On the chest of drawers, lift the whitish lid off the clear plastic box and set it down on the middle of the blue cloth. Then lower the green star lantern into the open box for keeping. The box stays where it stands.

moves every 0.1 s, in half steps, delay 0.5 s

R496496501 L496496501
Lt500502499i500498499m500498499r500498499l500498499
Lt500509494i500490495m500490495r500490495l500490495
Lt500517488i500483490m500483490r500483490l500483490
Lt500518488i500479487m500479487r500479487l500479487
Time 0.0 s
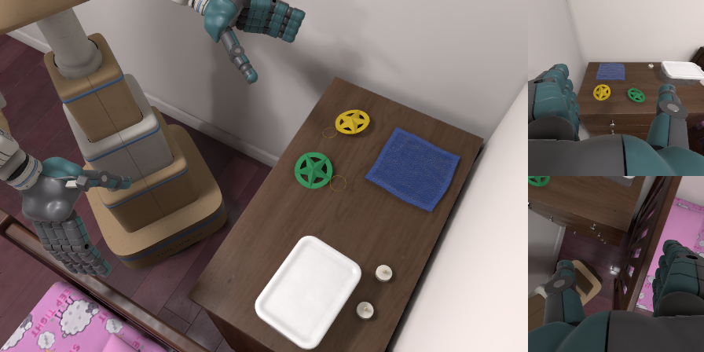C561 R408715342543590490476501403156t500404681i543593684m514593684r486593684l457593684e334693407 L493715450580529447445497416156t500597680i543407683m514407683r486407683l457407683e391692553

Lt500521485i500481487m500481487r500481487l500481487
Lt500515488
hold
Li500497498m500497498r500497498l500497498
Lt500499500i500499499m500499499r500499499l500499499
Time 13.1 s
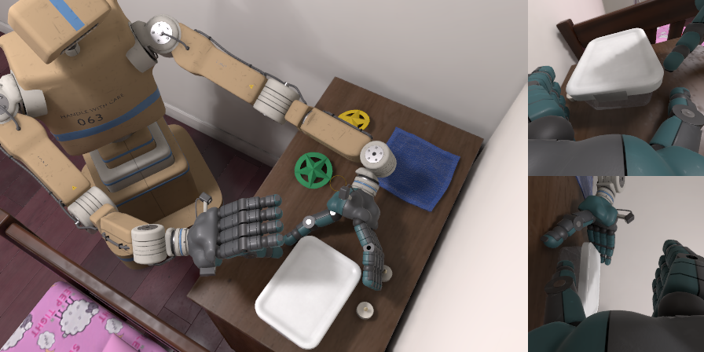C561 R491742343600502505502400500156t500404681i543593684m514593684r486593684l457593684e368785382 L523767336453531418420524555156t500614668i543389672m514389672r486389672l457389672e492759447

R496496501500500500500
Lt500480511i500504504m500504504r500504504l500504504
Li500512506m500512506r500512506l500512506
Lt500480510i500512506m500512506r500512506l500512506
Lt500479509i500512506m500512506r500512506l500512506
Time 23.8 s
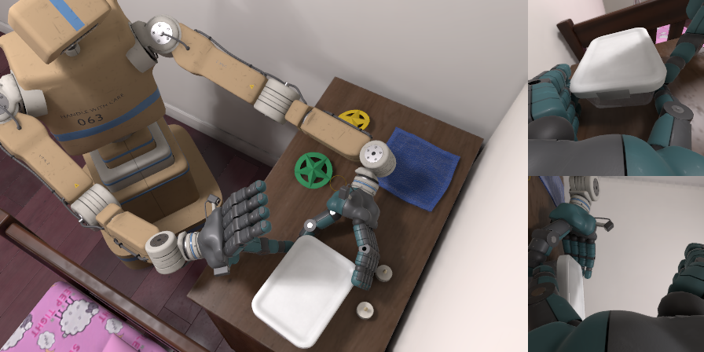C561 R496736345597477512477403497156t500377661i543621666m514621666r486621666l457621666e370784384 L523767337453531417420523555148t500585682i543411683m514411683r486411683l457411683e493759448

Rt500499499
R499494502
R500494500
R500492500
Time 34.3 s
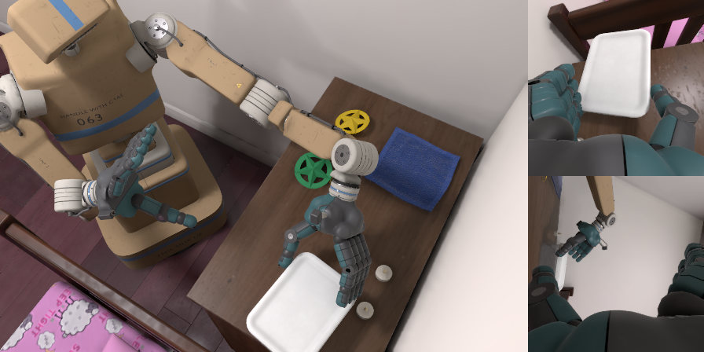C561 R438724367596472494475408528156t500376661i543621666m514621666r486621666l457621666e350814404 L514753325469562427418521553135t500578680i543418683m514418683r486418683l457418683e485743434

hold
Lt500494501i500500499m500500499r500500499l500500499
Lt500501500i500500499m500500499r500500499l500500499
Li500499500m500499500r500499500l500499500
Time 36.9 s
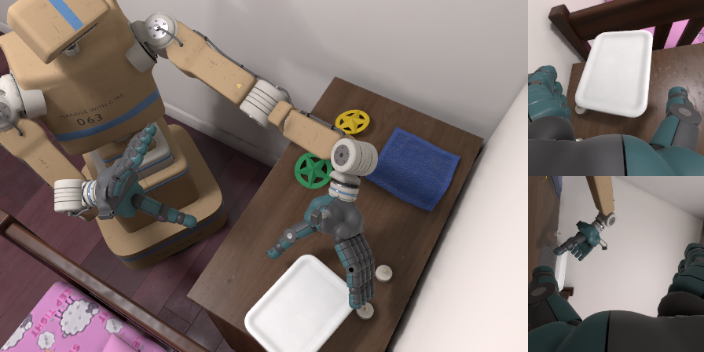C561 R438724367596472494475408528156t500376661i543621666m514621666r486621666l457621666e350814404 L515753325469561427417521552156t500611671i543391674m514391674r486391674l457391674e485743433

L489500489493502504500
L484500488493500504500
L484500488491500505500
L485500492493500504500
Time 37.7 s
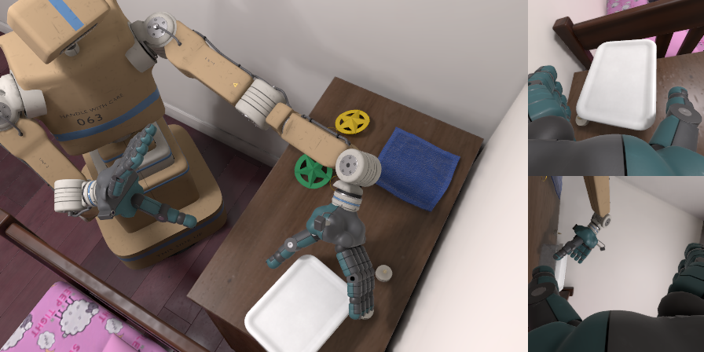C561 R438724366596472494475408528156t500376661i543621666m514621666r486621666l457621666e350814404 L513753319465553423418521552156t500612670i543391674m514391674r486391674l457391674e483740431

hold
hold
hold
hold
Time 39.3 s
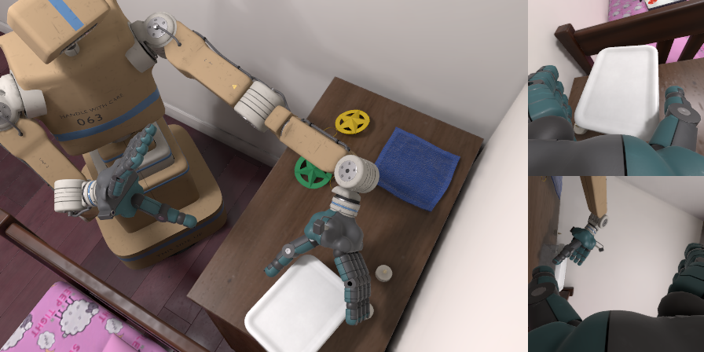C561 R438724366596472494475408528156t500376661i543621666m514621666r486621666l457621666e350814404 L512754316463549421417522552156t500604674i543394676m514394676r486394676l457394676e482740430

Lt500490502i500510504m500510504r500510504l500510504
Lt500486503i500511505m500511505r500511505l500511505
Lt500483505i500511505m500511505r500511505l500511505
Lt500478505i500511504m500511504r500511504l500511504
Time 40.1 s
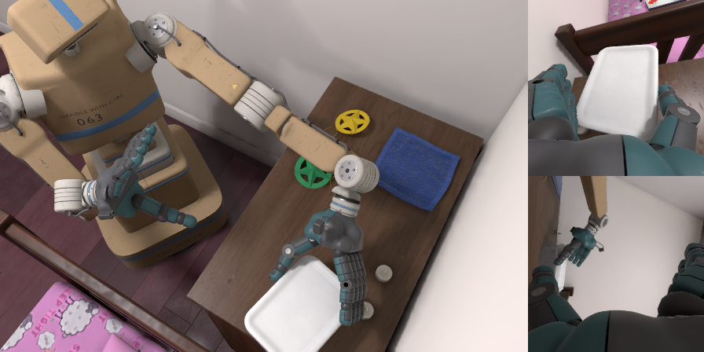C561 R438724366596472494475408528156t500376661i543621666m514621666r486621666l457621666e350814404 L512753316463549421417522552156t500592678i543405683m514405683r486405683l457404683e482740430

L502496531501490502500
L503496532499490502500
L503496532498490501500
L503496532500492500500
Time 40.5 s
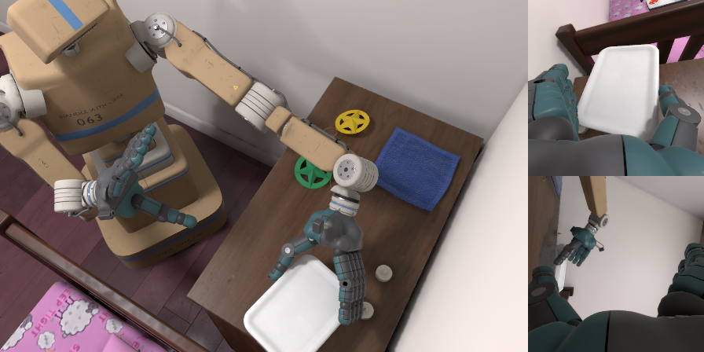C561 R438724366596472494475408528156t500376661i543621666m514621666r486621666l457621666e350814404 L512753317464548420417522551156t500592678i543406683m514406683r486406683l457406683e483742431

L500496531501492502500
L501496527501492502500
L500496521500494500500
L499496513
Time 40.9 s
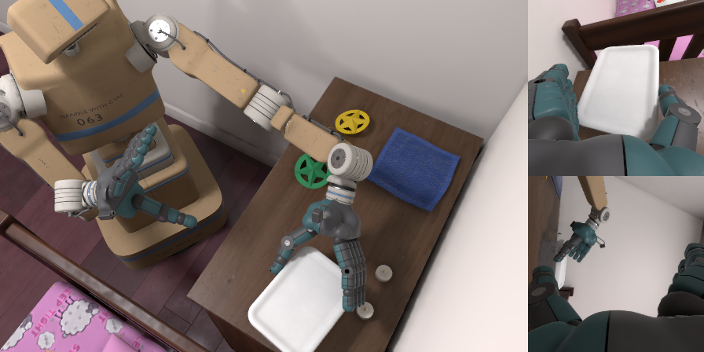C561 R438724366596472494475408528156t500376661i543621666m514621666r486621666l457621666e350814404 L514753322470548418413522544156t500592678i543406683m514406683r486406683l457406683e487754438

L498496507
hold
hold
L496490501
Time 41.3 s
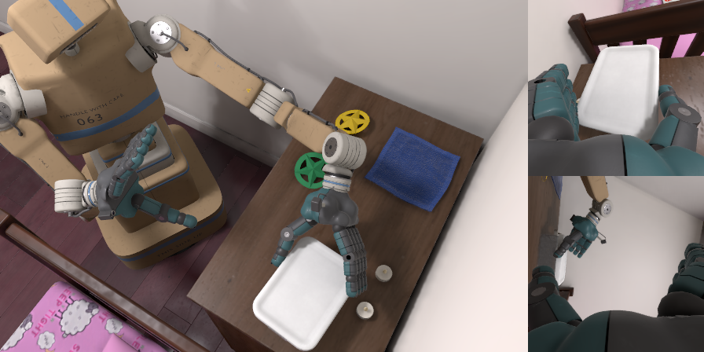C561 R438724366596472494475408528156t500376661i543621666m514621666r486621666l457621666e350814403 L515753328476548416410522539156t500592678i543406683m514406683r486406683l457406683e490761445

L498484501
L498472501
L496464501
L496458501
L496458501
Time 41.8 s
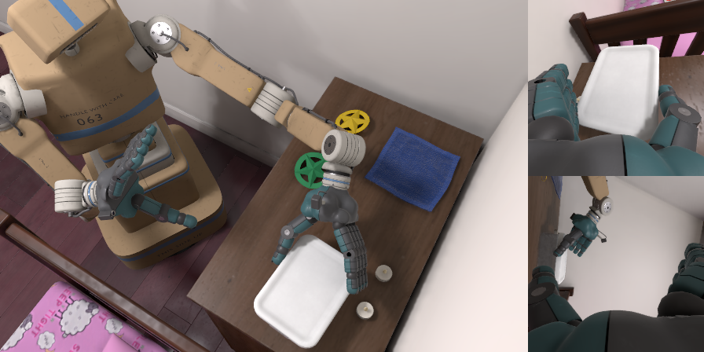C561 R438724366596472494475408528156t500376661i543621666m514621666r486621666l457621666e350814404 L515754329476548416410522538156t500592678i543406683m514406683r486406683l457406683e491762446

L496470501
hold
hold
hold
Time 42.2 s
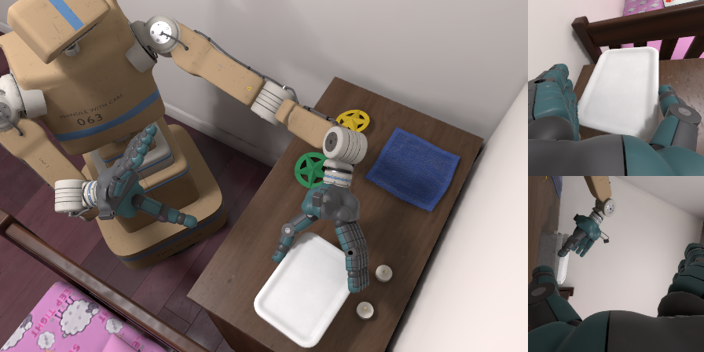C561 R438724366596472494475408528156t500376661i543621666m514621666r486621666l457621666e350814404 L515748329476548416410522538156t500592678i543406683m514406683r486406683l457406683e491757445

hold
L512492520500488500500
L527490538502478499500
L539486558502470499500
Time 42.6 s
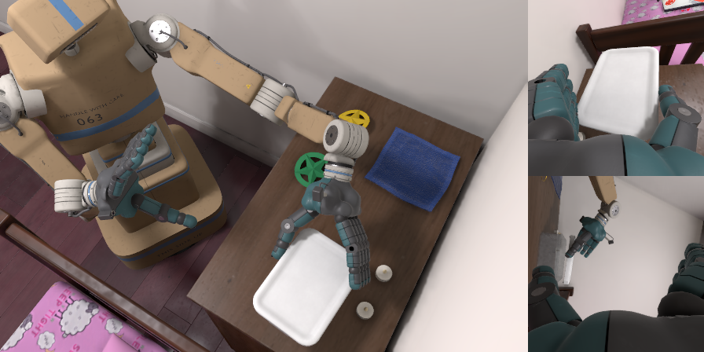C561 R438724366596472494475408528156t500376661i543621666m514621666r486621666l457621666e350814404 L515744329476548416410522538156t500592678i543406683m514406683r486406683l457406683e491755444

L539482566502464499500
L535482571500462500500
L526484572500462500500
L526488572500462500500
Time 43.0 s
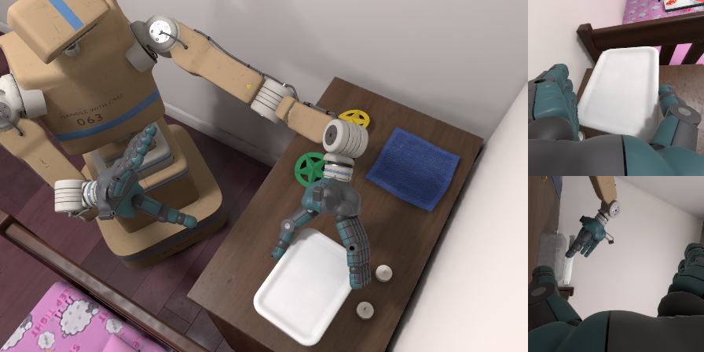C561 R438724366596472494475408528156t500376661i543621666m514621666r486621666l457621666e350814403 L517744331481549415408522533156t500592678i543406683m514406683r486406683l457406683e493757448

L528492569499464498500
L532496568499464498500
L535496567500462500500
L537498566500462500500
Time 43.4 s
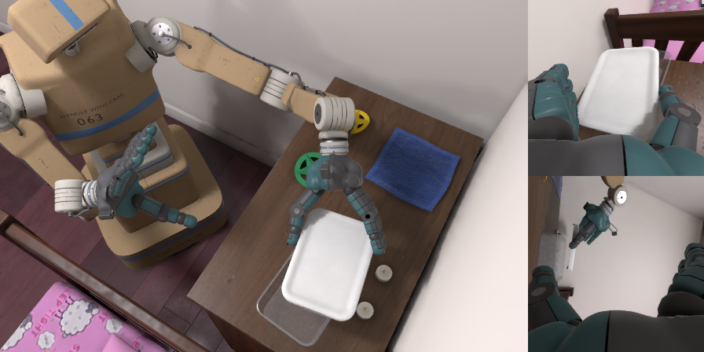C561 R438724367596472495475408528156t500376661i543621666m514621666r486621666l457621666e350814403 L526741345504550413403521507156t500592678i543406683m514406683r486406683l457406683e499762463

R496496501 L539502566500462500500
L541506565501460498500
L543508563501460498500
L545510562500462500500
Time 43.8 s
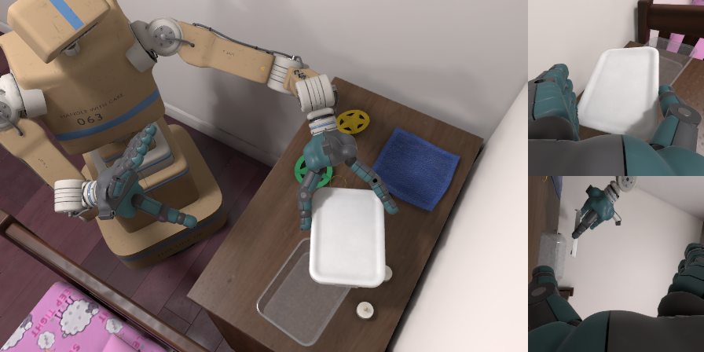C561 R438724366596472495475408528156t500376661i543621666m514621666r486621666l457621666e350814403 L533741358526549417404522483156t500592678i543406683m514406683r486406683l457406683e502763474

L547512564500462500500
L547512564499460498500
L548514561499460498500
L550518559500460500500
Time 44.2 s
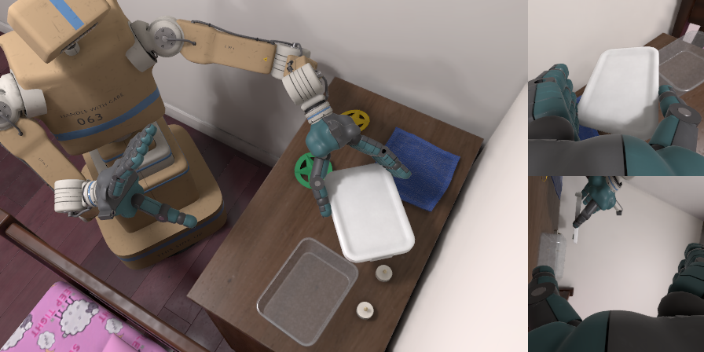C561 R438724367596472494475408528156t500376661i543621666m514621666r486621666l457621666e350814403 L542742372549549428413522456156t500592678i543406683m514406683r486406683l457406683e503762483

L552524558500460500500
L550530561501460498500
L546536560501462498500
L534552548501468498500
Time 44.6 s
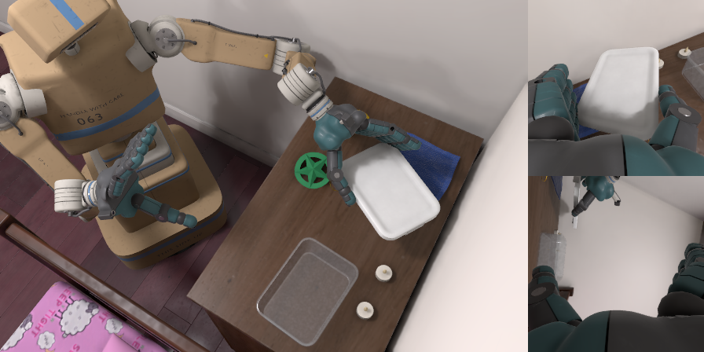C561 R438724367596472494475408528156t500376661i543621666m514621666r486621666l457621666e350814403 L553745385568548445430522432156t500592678i543406683m514406683r486406683l457406683e503763488

L523566537502476499500
L510562522500486500500
L500542508
L496520501
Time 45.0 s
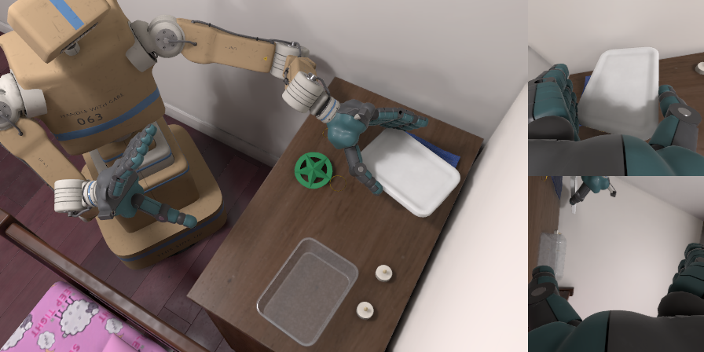C561 R438724366596472494475408528156t500376661i543621666m514621666r486621666l457621666e350814403 L565750398581547467452522415156t500592678i543406683m514406683r486406683l457406683e502766488

L496502501
hold
hold
hold
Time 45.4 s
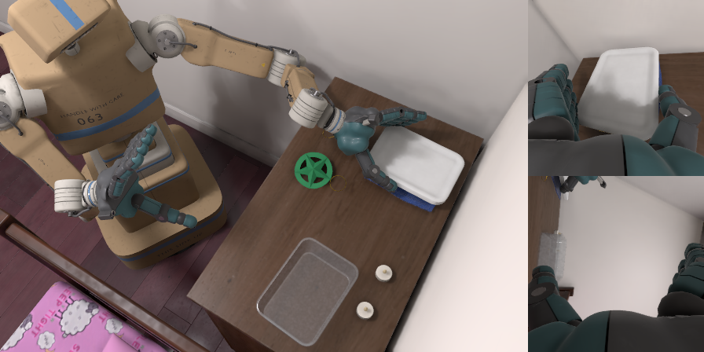C561 R438724366596472494475407528156t500376661i543621666m514621666r486621666l457621666e350814403 L571763406586547482468522408156t500592678i543406683m514406683r486406683l457406683e500774488

hold
L498494501
L500494500
hold
hold
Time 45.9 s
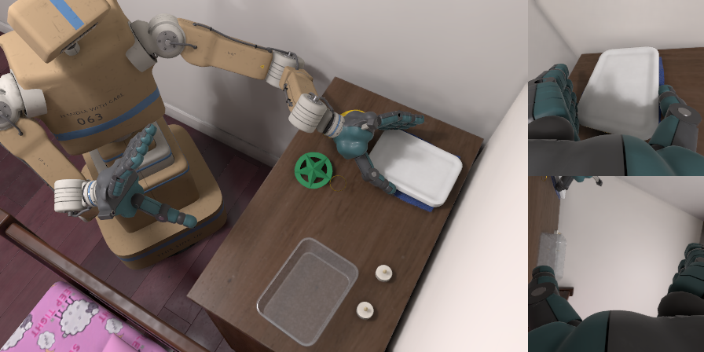C561 R438724366596472494475408528156t500376661i543621666m514621666r486621666l457621666e350814403 L571766406586547482469522408156t500592678i543406683m514406683r486406683l457406683e499776489

hold
L497498503
L499502502
L499502502
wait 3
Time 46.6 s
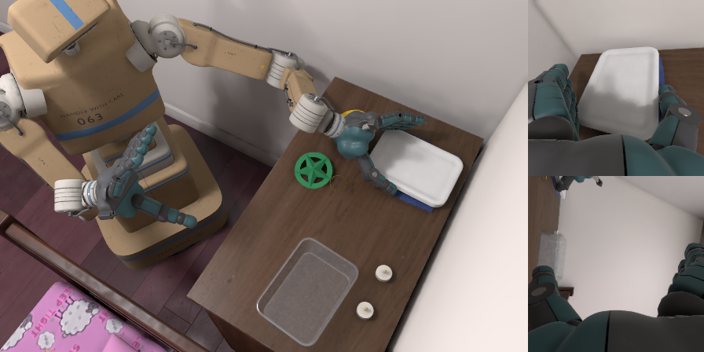C561 R438724366596472494475408528156t500376661i543621666m514621666r486621666l457621666e350814403 L571766406586547482469522408156t500592678i543406683m514406683r486406683l457406683e499776489

Lt500501504i500501500m500501500r500501500l500501500
Lt500508501i500495497m500495497r500495497l500495497
Lt500512498i500490494m500490494r500490494l500489493
Lt500514494
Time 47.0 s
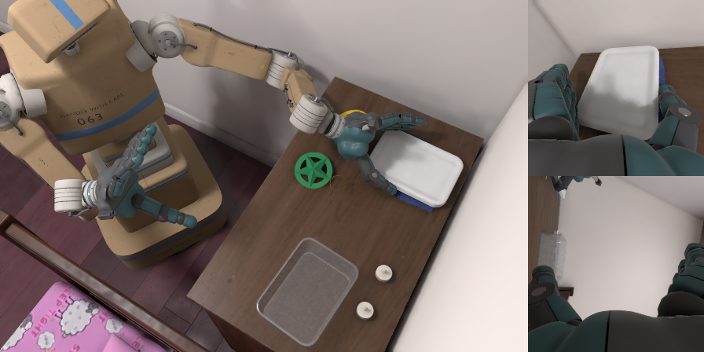C561 R438724366596472494475408528156t500376661i543621666m514621666r486621666l457621666e350814403 L571767406586547482469522408156t500592678i543406683m514406683r486406683l457406683e499777489

Lt500512493l500494496
Lt500509495l500498499
Lt500506496
hold
Lt500502499
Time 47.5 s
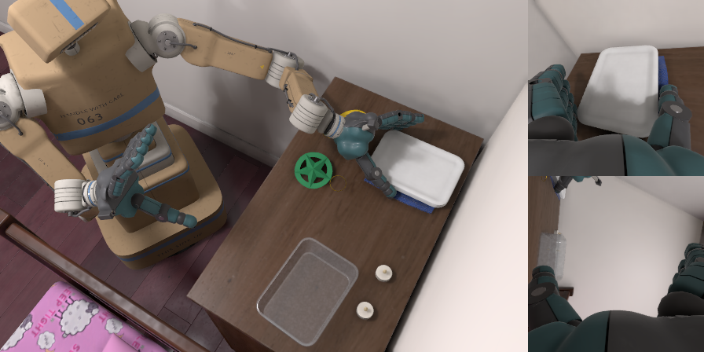C561 R438724367596472494475408528156t500376661i543621666m514621666r486621666l457621666e350814403 L571767406586547482469522408156t500601678i543400680m514400680r486400680l457400680e499777489

hold
Lt500499500
Lt500498501
Lt500497501
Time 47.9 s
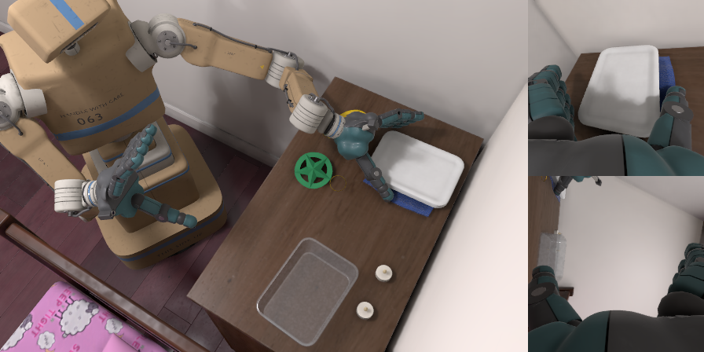C561 R438724366596472494475408528156t500376661i543621666m514621666r486621666l457621666e350814403 L571767406586547482469522408156t500610672i543397678m514397678r486397678l457397678e499777489

Lt500497501
Lt500497501
Lt500497501
L499492502t500498501
L499486502t500499501
L497476503
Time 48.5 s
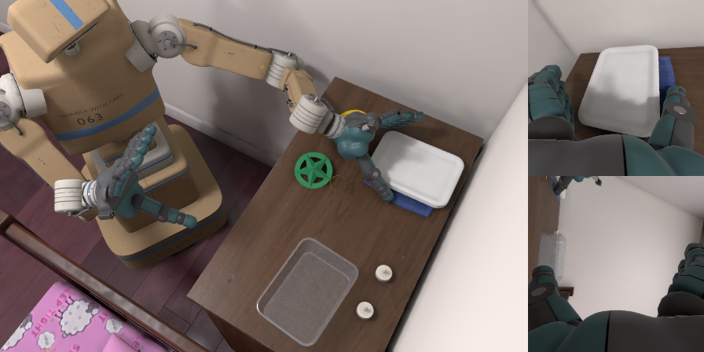C561 R438724366596472494475408528156t500376661i543621666m514621666r486621666l457621666e350814403 L571767406586547482469522408156t500610673i543397678m514397678r486397678l457397678e499777489

L493462504
L487452506
L484450509
L486460508
